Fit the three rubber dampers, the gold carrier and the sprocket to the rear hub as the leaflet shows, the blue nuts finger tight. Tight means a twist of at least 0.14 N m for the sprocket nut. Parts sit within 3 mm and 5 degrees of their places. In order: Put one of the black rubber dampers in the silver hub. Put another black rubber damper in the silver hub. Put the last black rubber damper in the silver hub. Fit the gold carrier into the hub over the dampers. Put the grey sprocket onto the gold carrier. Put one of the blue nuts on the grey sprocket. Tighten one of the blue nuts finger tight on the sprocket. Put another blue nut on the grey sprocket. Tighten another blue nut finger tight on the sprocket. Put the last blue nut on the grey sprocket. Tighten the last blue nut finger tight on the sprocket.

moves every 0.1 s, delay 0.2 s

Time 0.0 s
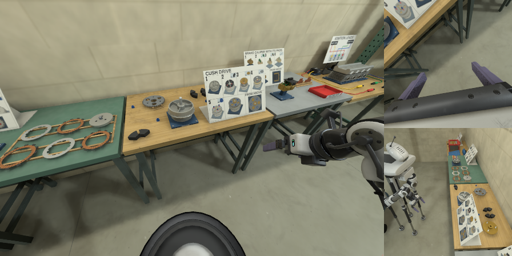C543 R576590315496586550599512489110e584594213

hold
R500498500
R500492500e500492500
R500484500e500484500
R500477500e500477500
R500474500e501475501
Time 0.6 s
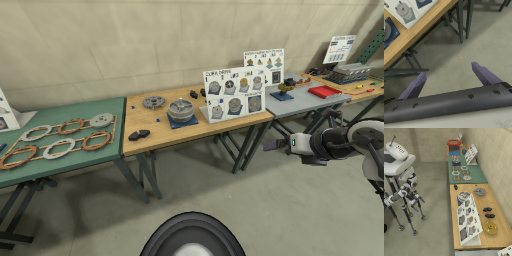C543 R576589315496586550599512489110e584595213

R500475500e501476501
R500481500e500481500
R500482500e500482500
R500482500e500482500
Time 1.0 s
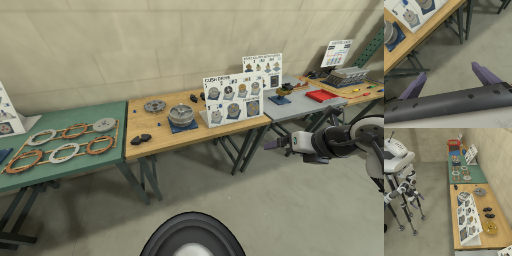C543 R576587315496586550599511489110e585593213

R500483500e500483500
R500484500e500484500
R500485500e500485500
R500487500e499487499
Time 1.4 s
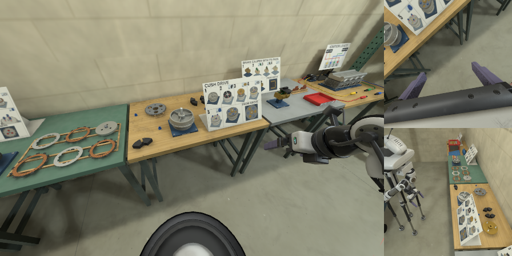C543 R576587315496586550599511489110e585593214

Re498492499
hold
hold
hold
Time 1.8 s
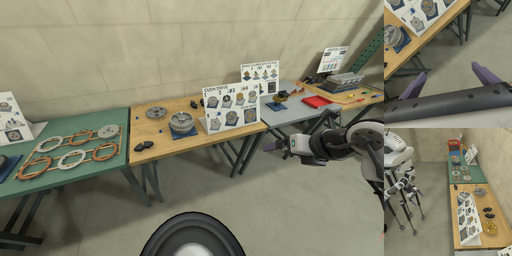C543 R576590315496586550599512489110e584595213

hold
R495495508503498502496
R490490518505495505492
R484486527508491508500
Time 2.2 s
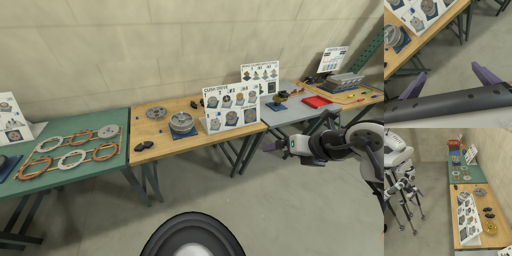C543 R576590315495586551599512489110e584595213

R478482534511489510487
R472477538513487512500
R467473540514486514496
R465471538514485515500
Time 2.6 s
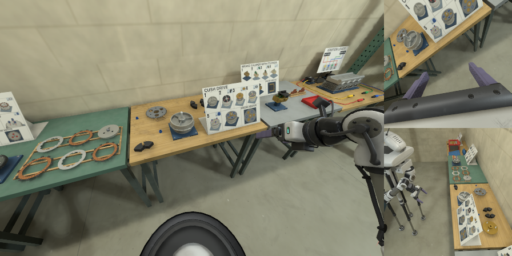C543 R568583328477577560597525505097e587597222

R464470536513485516496
R464468533513485517500
R463467530513485518496
R463466527513485519500
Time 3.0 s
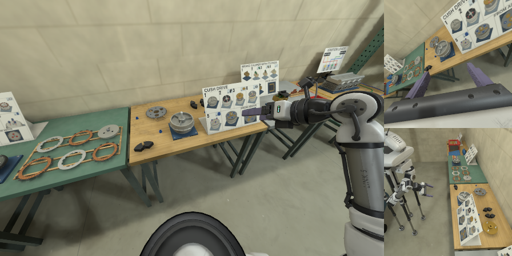C543 R552570344447556564584543532089e589602240

R463464525513484520496
R464464523512484521500
R465463521511484522496
R466463518510484523500
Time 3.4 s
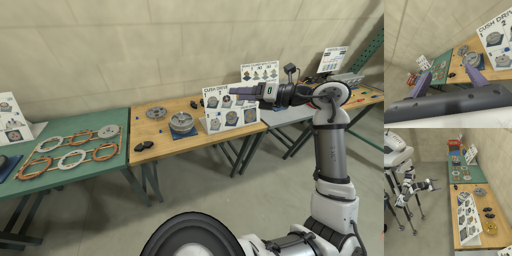C543 R536555355421525556559555559081e586607259

R468463516509484524496
R470463515508483525500
R471464514508483527495
R473466514506483528500
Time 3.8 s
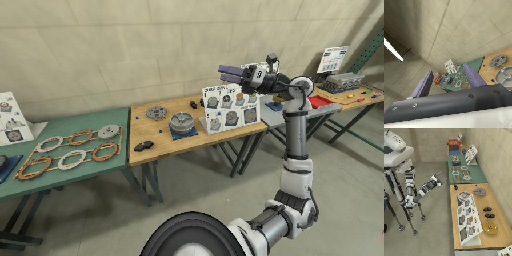C543 R522539363407489536522560577073e578613279

R475468514505482529496
R476471514504481530500
R478474514502481531496
R479477515500481531500
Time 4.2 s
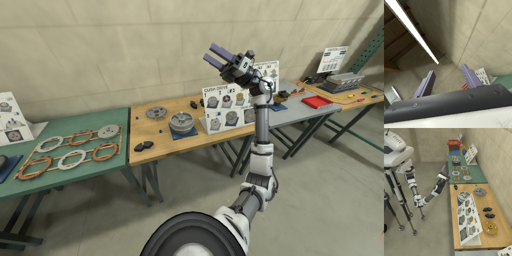C543 R510524368414449508476553581064e562620299

R480481516499480532500
R480486517497480532500
R480490517496480532500
R480493516495480532500
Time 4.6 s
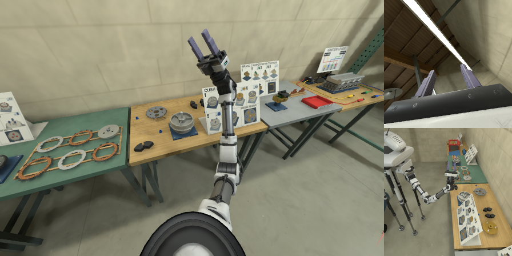C543 R502514375447416488434532567060e538625314

R479497514495479532500
R480501512494479533500
R482503509494479534500
R485506506494480534500
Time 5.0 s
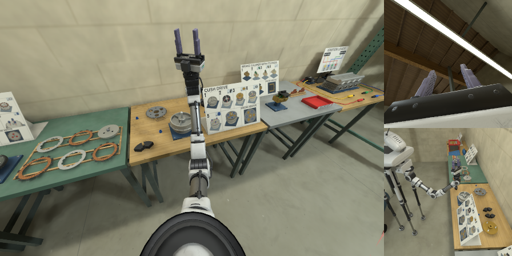C543 R493512382495401486409499541060e509629321

R488510504493480535500
R493514501493481537500
R498518499492482538500
R502524498491484538500
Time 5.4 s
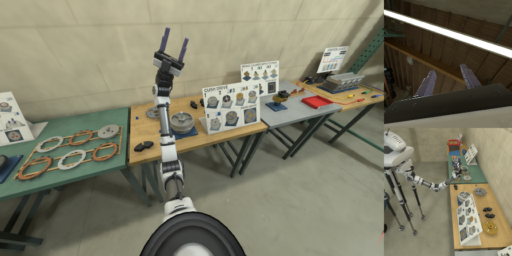C543 R487515384546411502412455515060e478629318

R504529497491485537500
R505535497490486537500
R505539497489487536500e457482474
R503542496489487534500
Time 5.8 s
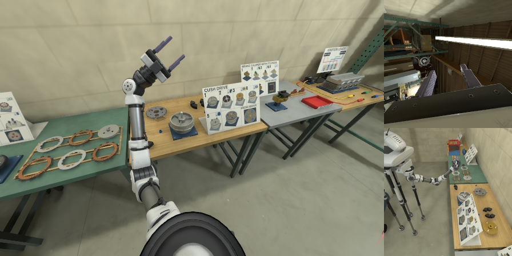C543 R488526384581449528445417506060e452624308

R500544496488487533500
R495545495487487532500
R491546493487487531500
R488547492488487529500
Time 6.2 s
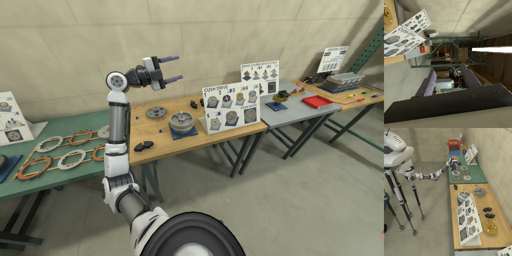C543 R488545383586499550489402516060e435616296

R485546491488487529500
R480544488488486528500
R476542485488485527500e483477478
R473540483489485527500
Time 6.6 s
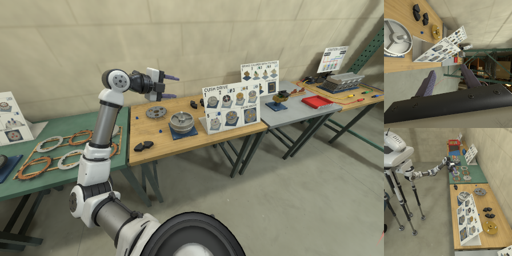C543 R483565379565543562526410535060e424606285

R471537481490485527500
R469533478491484527500
R467529475492484527500
R468523475493485525500
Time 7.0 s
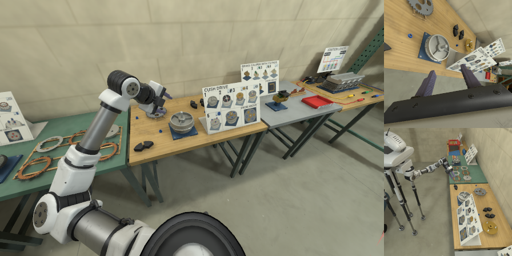C543 R470582372527572564547432556060e417596274

R472517476495486522500
R478511480496489517500
R484507485497493512500
R492504492499496507500
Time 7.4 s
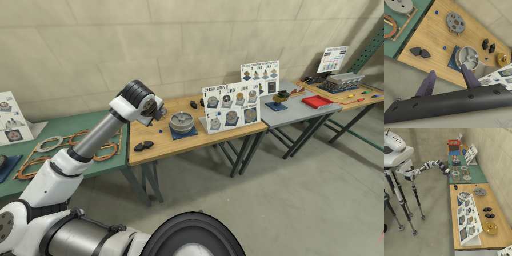C543 R458591361486579559552455572060e413586265

R498501497
hold
hold
hold
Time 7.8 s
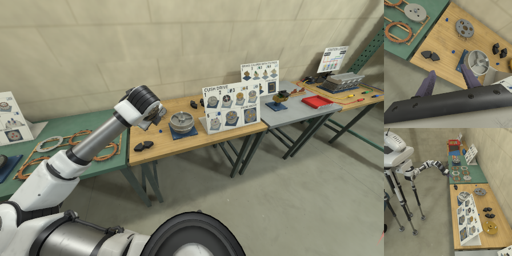C543 R454592358476578557552461576060e412582263

B503498503
B508493508
B513488514
B518483519
B524479524
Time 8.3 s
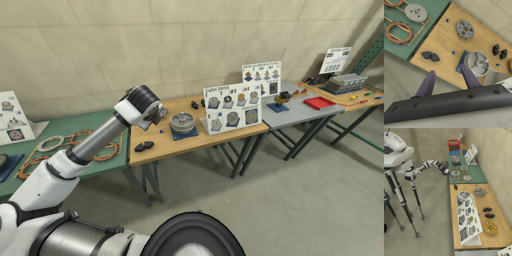C543 R455592358476578557552460576060e412582263

B529475530
B533471534
B537468538
B541466541
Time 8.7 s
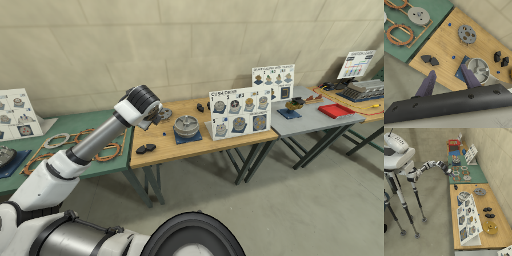C543 R455592358476578557552461576060e412582263

B544463544
B546461547
B547460549
B548460549
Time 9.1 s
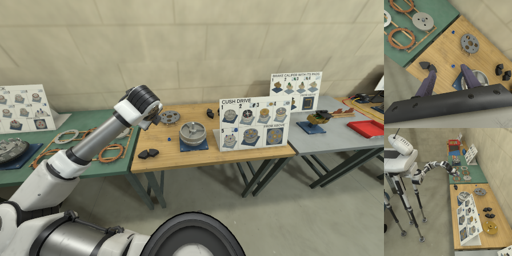C543 R455592358476578557552461576060e411582262

B549460549
B549460549
B547460548
B545461547
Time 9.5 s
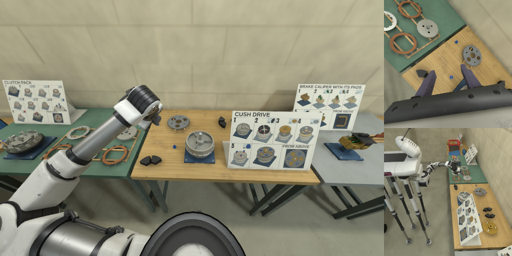C543 R455592358476578557552461576060e411582262

B543463544
B540466541
B537469537
B533472534
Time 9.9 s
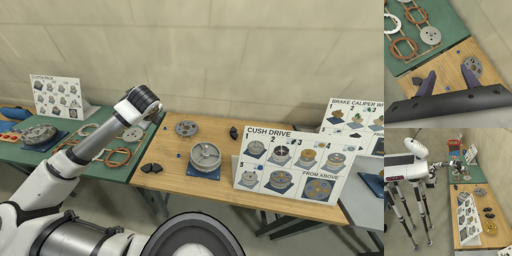C543 R455592358476578557552461576060e411582262

B528476529
B523480524
B518484519
B513489513
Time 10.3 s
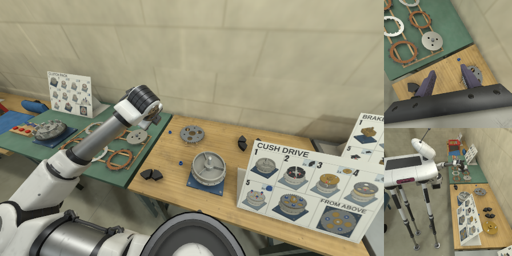C543 R454592358476579557552461576060e412582262

B507494507
hold
hold
hold
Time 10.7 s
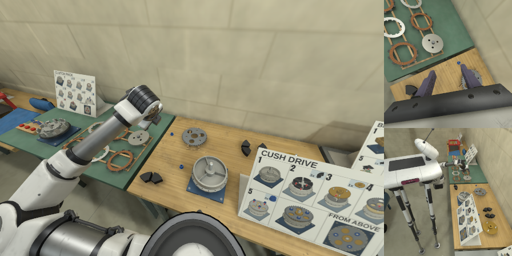C543 R455592358476579557552461576060e412582263

hold
hold
hold
R499503493497498497500
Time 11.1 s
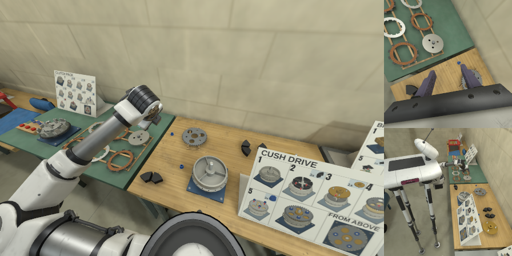C543 R455592358476578557552461576060e412582263

R498509485493496495500
R497523476489494492500e496494482
R497538469486493489500e496498475
R496547465484491488500
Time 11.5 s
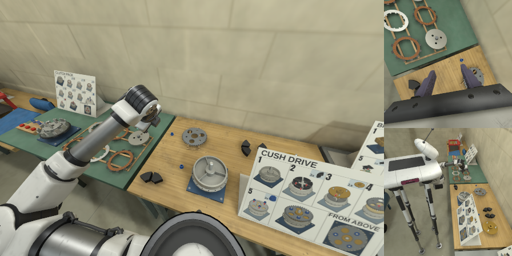C543 R454595354478583551547463580060e412582262

R497551464483490488500e498509477
R496553464482490489500e498507476
R496551464483490491500e500513480
R497549467484491492500
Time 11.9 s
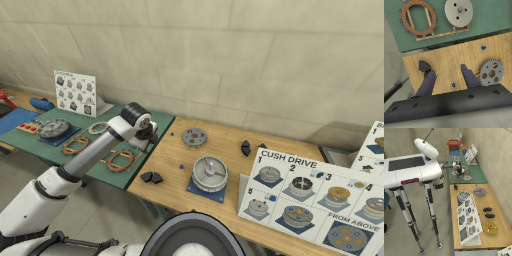C543 R452616339489596527530477593060e411584252

R498546472486492493500
R498535480490494495500
R499524487493496497500
R500512494
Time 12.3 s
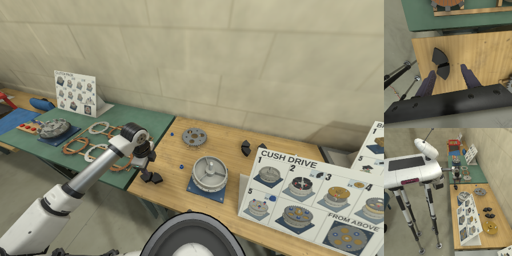C543 R451637326498600505515496599060e411592244

hold
hold
hold
R500509500500500501493
R501518499500500501492
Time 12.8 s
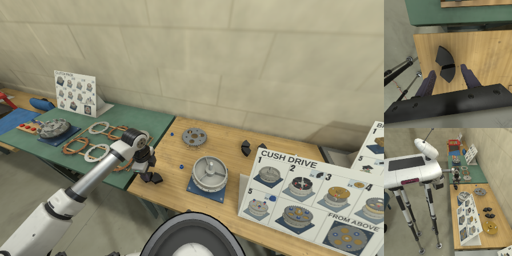C543 R451642323500600500513500599060e412594242

R501519499
R500514500
R500508500
hold
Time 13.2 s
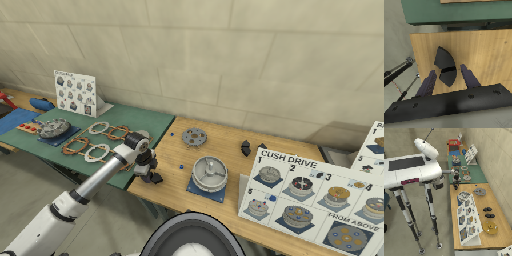C543 R451647323499600500513500599052e412597242

hold
R500500500500500500474
hold
R500500500
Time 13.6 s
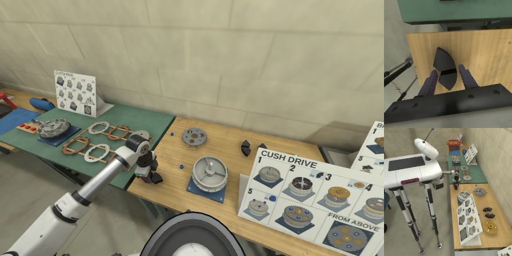C543 R451650323499600500513500599052e412598242

hold
hold
hold
R507489500500502500500
R516477501500505500500
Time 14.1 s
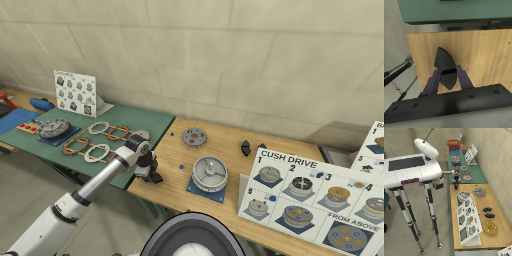C543 R451649323499600501513500599040e412598242

R528466502500508500500e497480522
R538461503500510500500e496464529
R544459503500513500500e499462536
R547459504499514500500e503470543
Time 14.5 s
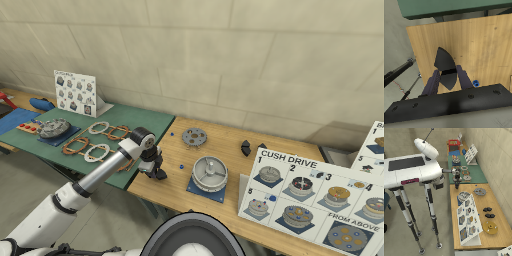C543 R460638324499600501522499598040e411593247

R549460504499514499500e508462544
R550462504500514499500e513457544
R551463503500514500500
R553464504500514499500
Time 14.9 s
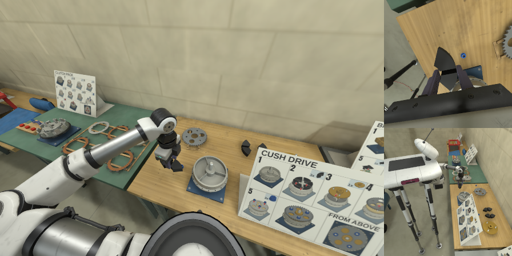C543 R481621325499600500541500591040e413576264

R554467504500515499500
R554469504500515500500
R555474504500515500500
R554481504500515499500e538485545
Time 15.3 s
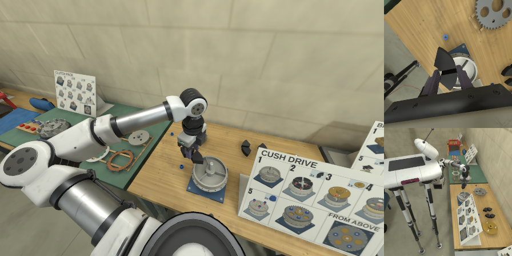C543 R504606327499600501560500580040e422562285

R546493504500513499500e533493537
R535506503500510499500e526500528
R520516501500505500500
R509520500500502500500
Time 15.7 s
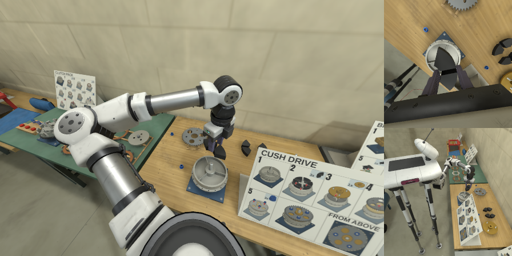C543 R525600328499600501575500566040e437555304

R503522500
R500523500
R499522500
R500522500
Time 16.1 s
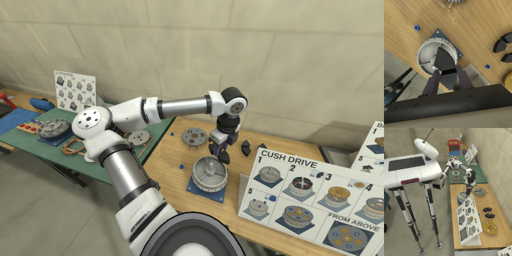C543 R529609328499600500578500563040e441558309

R500520500
R500517500
R500515500
R500514500e499511502
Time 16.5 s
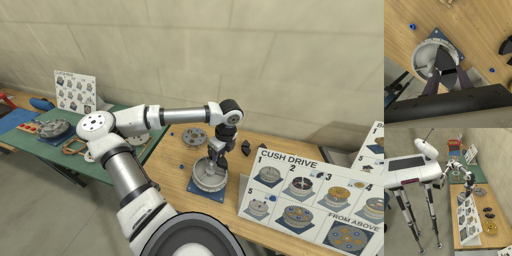C543 R529618329499600500577500563040e441562310

R500509500e498508501
hold
hold
hold
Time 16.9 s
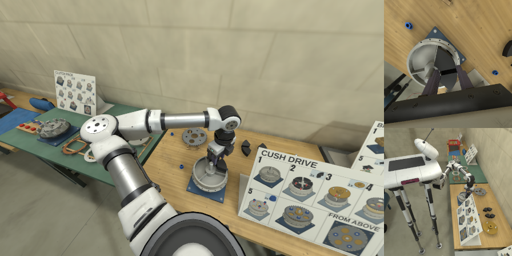C543 R529623329499600501577500563040e441565311

R500502499
R501504499
R502505500501500500500
R501505500
R500505500
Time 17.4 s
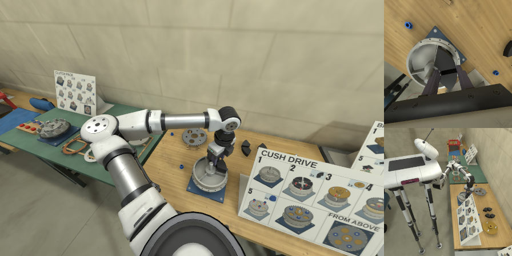C543 R529624328499600500577500563040e441565311

R500505500
R500505500
R500505500
R499507500
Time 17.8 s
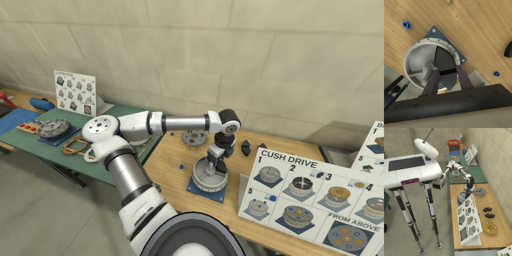C543 R529626329500600501577499563040e441566311

R499508499
R500498499500500500500
hold
hold
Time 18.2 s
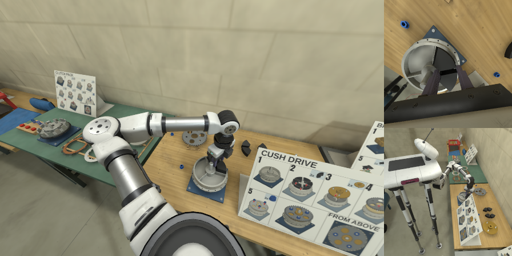C543 R529628329500600501577499564040e440567311

hold
hold
hold
R499493500500501501500
R499488500
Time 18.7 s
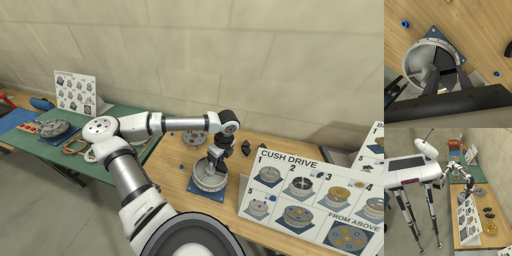C543 R529627329500600501577499563040e440567311

R500491500
hold
R500499500
hold
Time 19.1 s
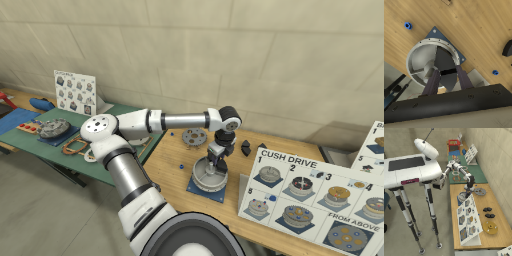C543 R529623329499600501578500563040e441565311

R500500500
R500502500
R501505500500501500500
R501505500
R500505500500501500500
